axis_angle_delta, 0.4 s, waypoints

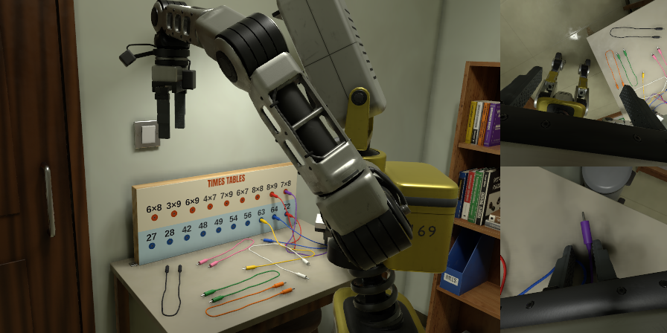R -12 -685 16, -10 -47 -88, -98 20 0, 26. L 401 -42 523, 0 0 -100, 0 -100 0, 110. Base. Camera 176 805 668, 8 -97 -25, -100 -9 3

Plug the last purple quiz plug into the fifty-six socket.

right position: 0.4 1.9 3.7; rotation: 0.71 -0.66 0.23 0.2
left position: 0.0 0.0 0.0
base: 0.0 0.0 0.0
